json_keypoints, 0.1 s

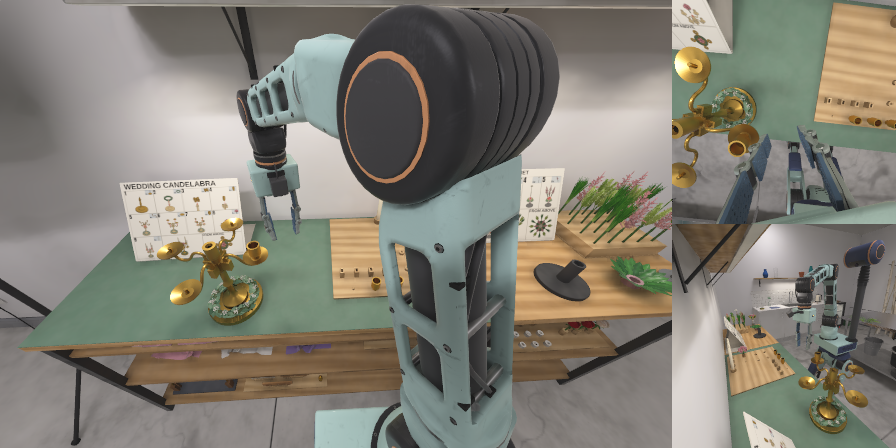R 446 246 296, 0 1 -100, 38 -93 0, 48. Base. Camera 5 131 677, 76 -3 -64, -4 -100 0
{"arm": {"points": [445.4, 245.3, 416.2, 432.9, 277.6, 296.3, 458.7, 214.6, 296.0]}, "base": [0.0, 0.0, 0.000]}

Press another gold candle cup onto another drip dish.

{"arm": {"points": [456.5, 203.9, 386.2, 448.9, 237.6, 266.3, 465.1, 171.5, 266.0]}}
